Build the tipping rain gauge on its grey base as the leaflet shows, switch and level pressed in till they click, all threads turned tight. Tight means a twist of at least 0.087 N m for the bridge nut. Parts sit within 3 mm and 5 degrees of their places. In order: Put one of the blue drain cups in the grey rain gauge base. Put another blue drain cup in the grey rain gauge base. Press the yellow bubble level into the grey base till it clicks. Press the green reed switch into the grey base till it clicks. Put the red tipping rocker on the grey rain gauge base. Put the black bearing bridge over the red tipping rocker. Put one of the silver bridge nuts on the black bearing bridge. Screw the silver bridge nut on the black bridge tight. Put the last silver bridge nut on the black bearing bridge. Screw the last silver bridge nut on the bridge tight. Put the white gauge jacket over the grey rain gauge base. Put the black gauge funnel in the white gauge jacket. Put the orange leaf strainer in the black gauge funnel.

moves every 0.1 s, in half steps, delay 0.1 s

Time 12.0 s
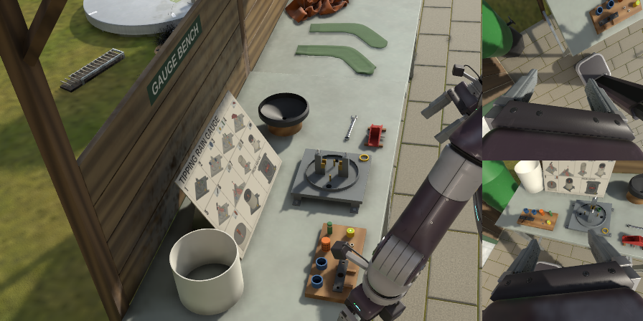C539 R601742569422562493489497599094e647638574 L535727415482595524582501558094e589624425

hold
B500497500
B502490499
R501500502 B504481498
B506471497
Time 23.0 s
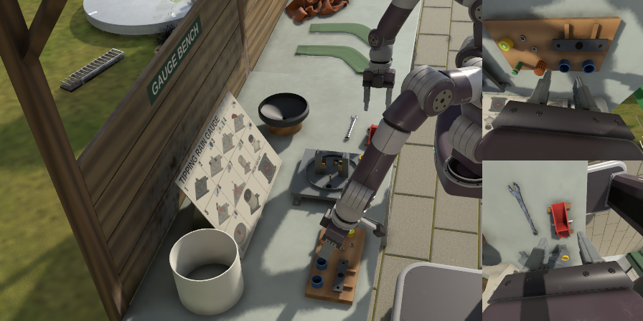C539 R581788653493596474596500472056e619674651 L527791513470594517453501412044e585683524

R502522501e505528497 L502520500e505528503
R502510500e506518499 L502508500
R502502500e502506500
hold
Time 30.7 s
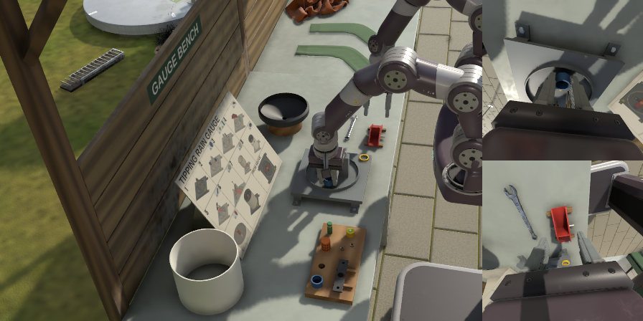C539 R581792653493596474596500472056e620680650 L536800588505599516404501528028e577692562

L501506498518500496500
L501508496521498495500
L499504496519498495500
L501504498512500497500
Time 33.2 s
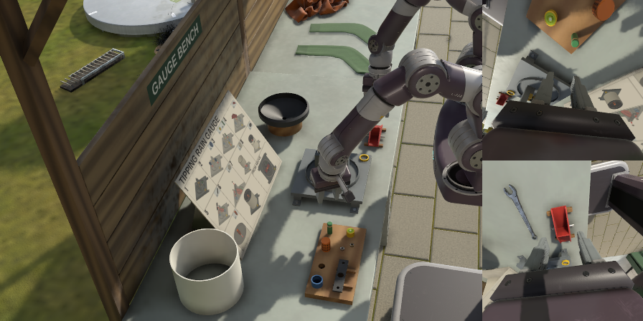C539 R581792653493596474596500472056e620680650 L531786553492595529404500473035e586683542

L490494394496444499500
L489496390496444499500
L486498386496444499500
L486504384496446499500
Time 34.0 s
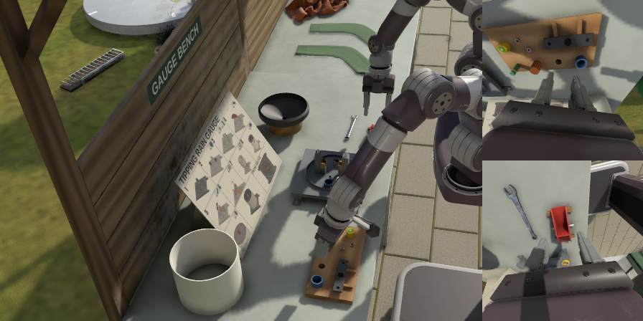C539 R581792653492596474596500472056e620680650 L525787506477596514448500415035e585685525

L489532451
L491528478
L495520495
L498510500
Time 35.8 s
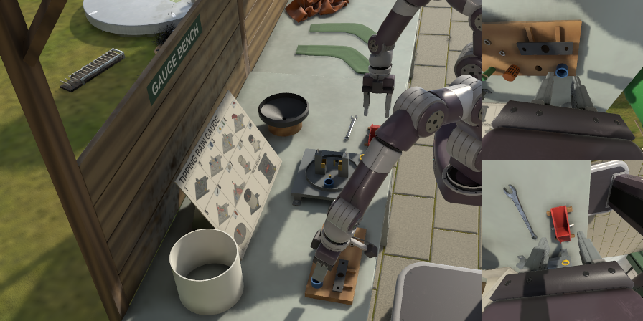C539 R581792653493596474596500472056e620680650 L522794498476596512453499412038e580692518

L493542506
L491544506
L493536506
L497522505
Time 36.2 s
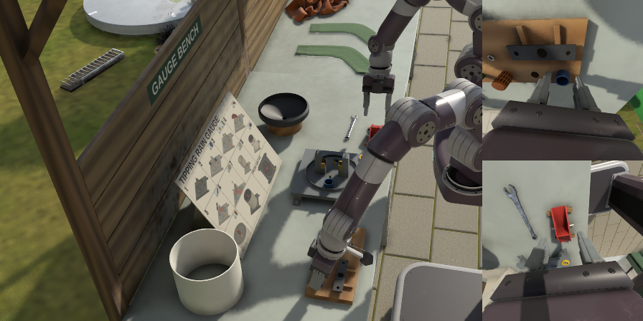C539 R581792653493596474596500472056e620680650 L520804499477597512453500412044e576697517

L500510502
hold
hold
hold
L502498501500500500476
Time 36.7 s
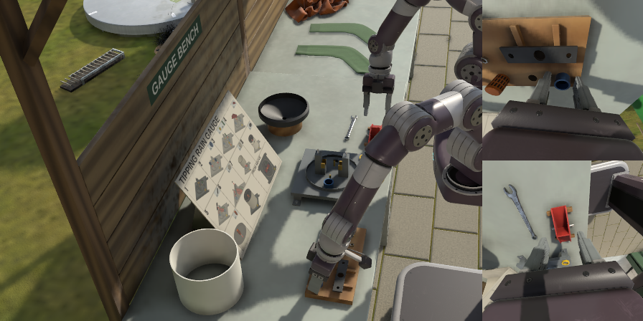C539 R581792653493596474596500472056e620680650 L520806499477597512453499412044e574700516

hold
hold
hold
L502488501
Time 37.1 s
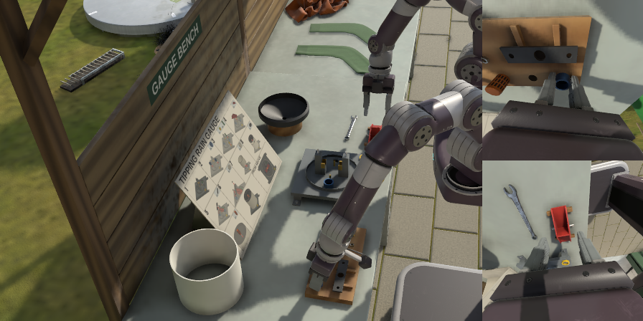C539 R581792653493596474596500472056e620680650 L520806499477597512453499412028e574700516

L502474501
L503456514500504500500
L508438535500512498500
L514428562500522498500
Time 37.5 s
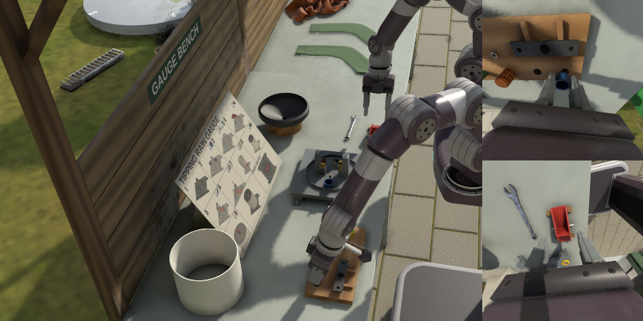C539 R581792653493596474596500472056e620680650 L520800501477597512451499413028e576696518

L520430588499530496500
L524438605499534496500
L524446613499538496500
L525452615499540496500
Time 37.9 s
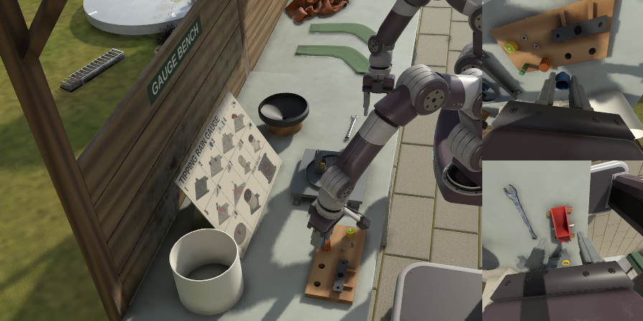C539 R581792653493596474596500472056e620680650 L524786520482597515433499426028e583685529

L525458617499542496500
L528464619497546497500
L528468619497546497500
L528472621497546497500
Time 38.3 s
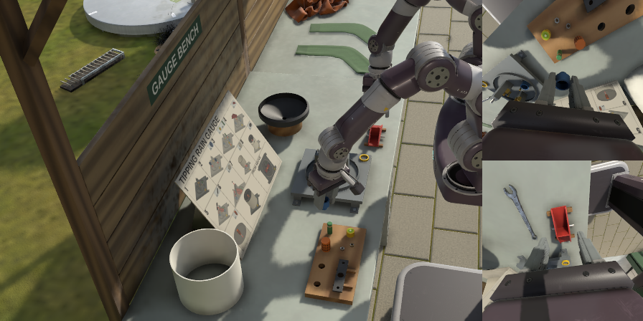C539 R581792653493596474596500472056e620680650 L529778542488598516415498447028e589678540

L526476621497546497500
L526482621497546497500
L526486621498546499500
L526494623498544499500
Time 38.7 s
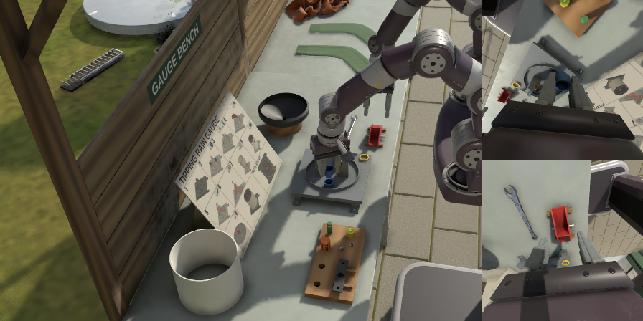C539 R581792653493596474596500472056e620680650 L535773572496599514402499482028e592676550

L525502624498542499500
L524516622500538498500
L525530617500536500500
L522546606500532500500
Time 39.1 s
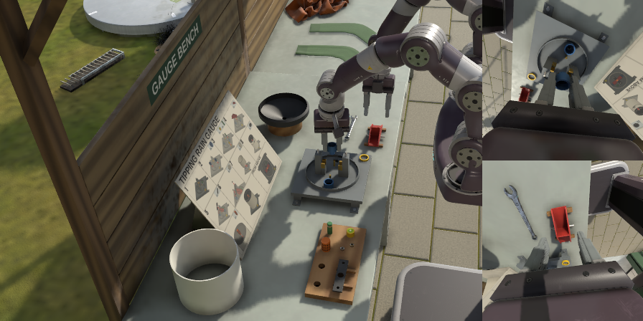C539 R581792653493596474596500472056e620680650 L540775598501599511401500512028e590678561

L518564586500524500500
L514572560500516502500
L510568533
L505556513
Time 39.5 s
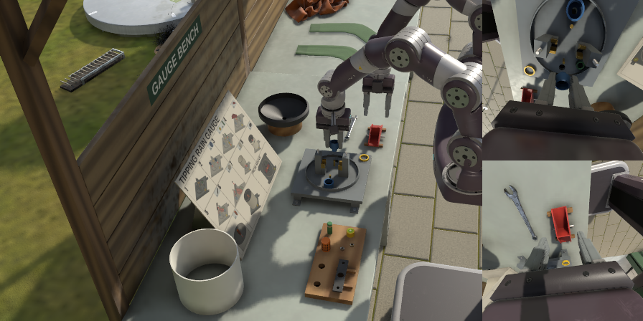C539 R581792654493596474596500472056e620680650 L543789614503600509404500527028e585687574

L503538503
L502520500
L502508500
hold
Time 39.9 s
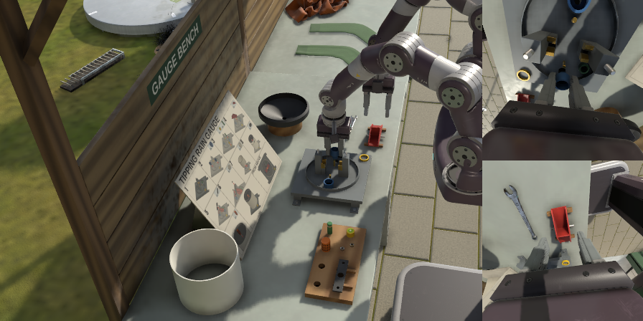C539 R581792653493596474596500472056e620680650 L544796615502599510404499527028e582692577

hold
L501498498
hold
hold
L501498496
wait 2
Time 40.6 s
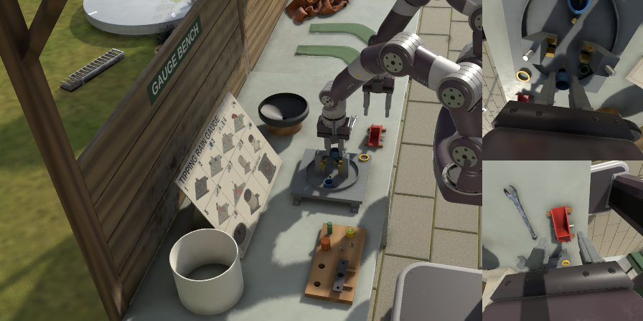C539 R581792653493596474596500472056e620680650 L544796615502599510404499527028e582692577

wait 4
L501504498
L504508499500502500500
L504510499
L502510500
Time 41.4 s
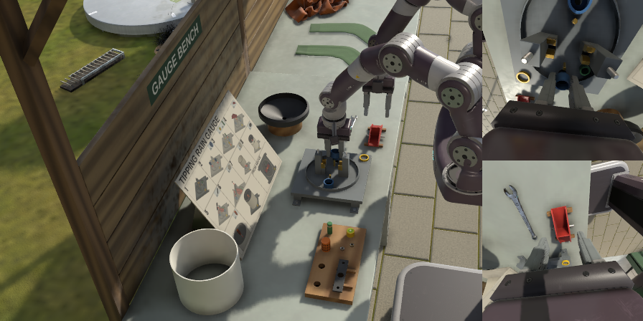C539 R581792653493596474596500472056e620680650 L544797615503599510404500528028e582692577

L501508498
L501506498
L502504500
hold
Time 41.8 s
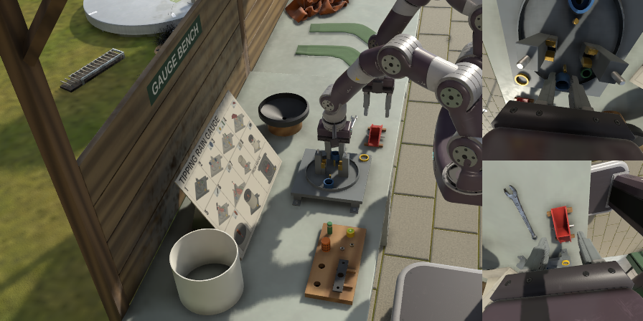C539 R581792653493596474596500472056e620680650 L544800615503599510404500528028e581693578

L502500501
L502500501
L502500501
L502502501
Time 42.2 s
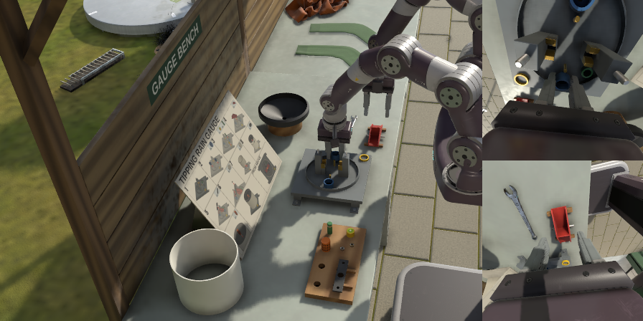C539 R581792653493596474596500472056e620680650 L544800615503599510404500528028e581694578

L500502500508500498500
L500504498518500496500
L501506496521500495500
L501506494517500494500
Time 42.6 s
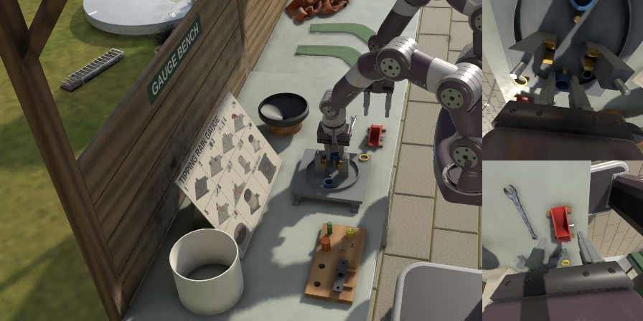C539 R581792653493596474596500472056e620680650 L544801615505598518404499528028e580694577

L501506494511500495500
L501506496
hold
hold
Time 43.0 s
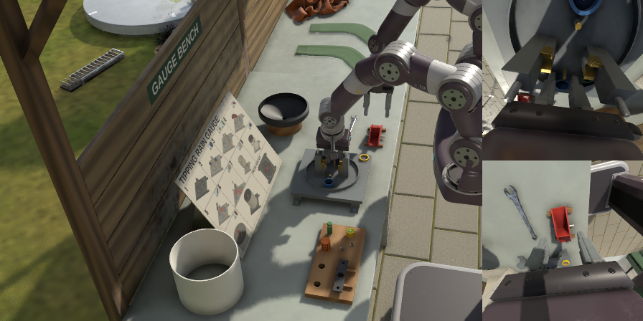C539 R581792653493596474596500472056e620680650 L544802615507596525404500528028e579696574

L501500498498500500510
L501500498498500500507
hold
hold
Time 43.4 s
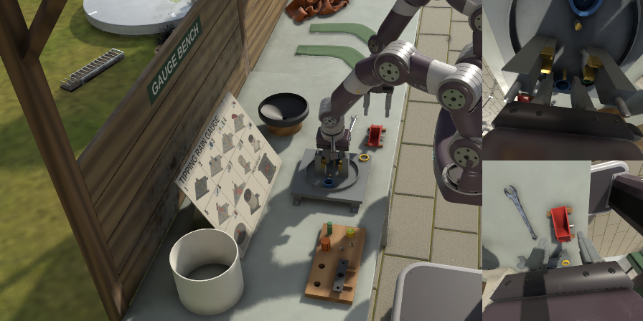C539 R581792653493596474596500472056e620680650 L544803615507597525404500528035e578696574

L502496500
L502484500
L501468498500498500500
L501444494498490500500
L501424485496482501500
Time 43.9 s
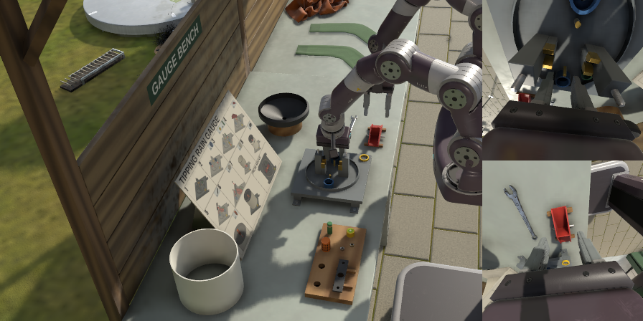C539 R581792653493596474596500472056e620680650 L544799615507597525404500528035e580694573

L500408465494472501500
L501406440492462500500
L502422411490454500500
L503446390487450499500
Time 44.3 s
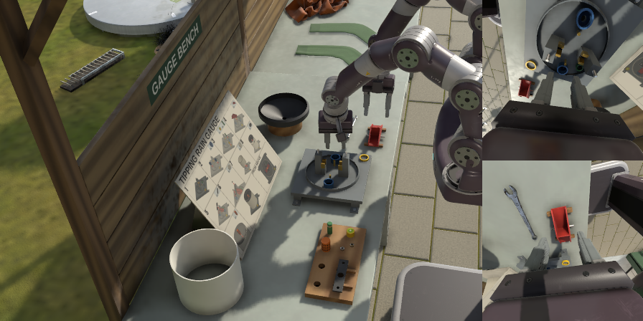C539 R581792654493596474596500472056e620680650 L543784609502597522401499512035e588681566

L505470380487446497500
L506488373487444497500
L506504373487446495500
L508516373486446493500
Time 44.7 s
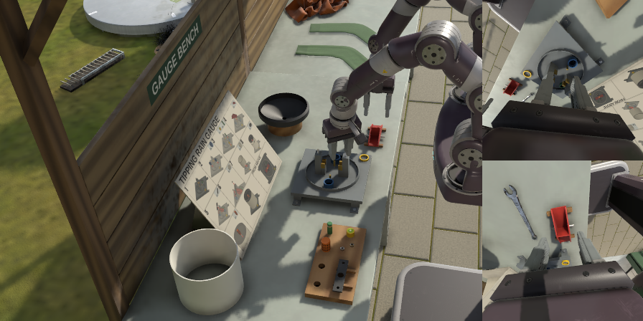C539 R581792653493596474596500472056e620680650 L544774583495599513405500469035e597674555

L508528375486448493500
L507536379488454494500
L508542391490460494500
L508546404492468494500
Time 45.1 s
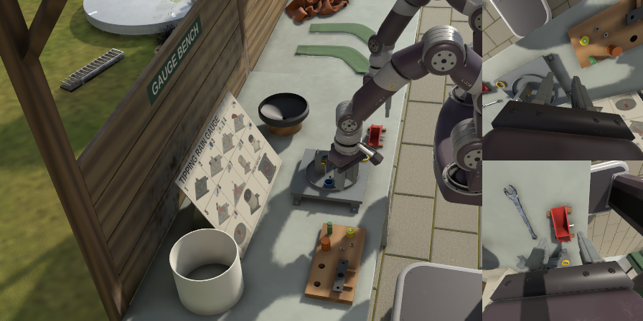C539 R581792653492596474596500472056e620680650 L545779556497600504423500436035e597674548

L506548427495480497500
L505546450
L504536472
L504526489
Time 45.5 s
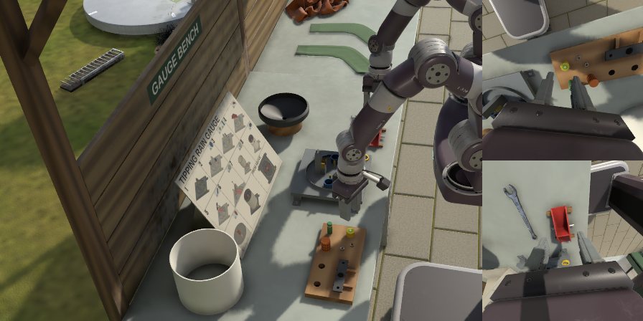C539 R581792653492596474596500472056e620680650 L545789540500600502434501425035e590678542

hold
L502502500
hold
hold
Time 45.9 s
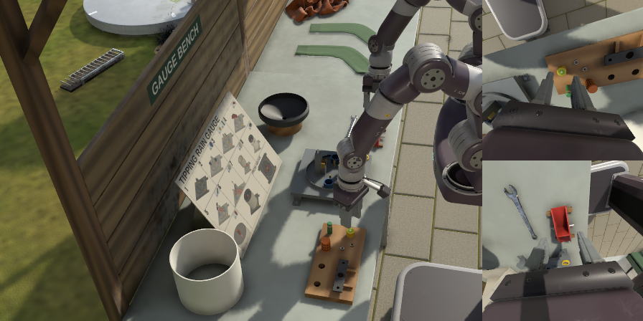C539 R581792653493596474596500472056e620680650 L546793539500600501434500425035e588680542

hold
hold
L502500501
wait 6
L500512502
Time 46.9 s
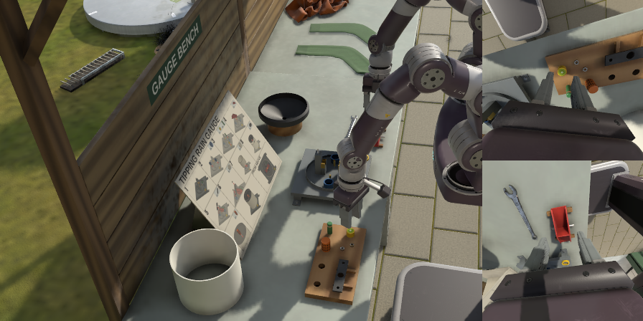C539 R581792653493596474596500472056e620680650 L546793539499600501434500425035e588680542

L500528502
L500542502498500500500
L500546502
L502538501
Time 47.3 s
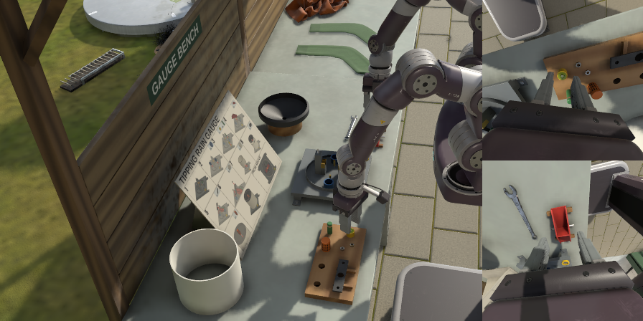C539 R581792653492596474596500472056e620680650 L545800540500600500434500425035e584683542

L502524500500500500500
L504510499
hold
L502498500
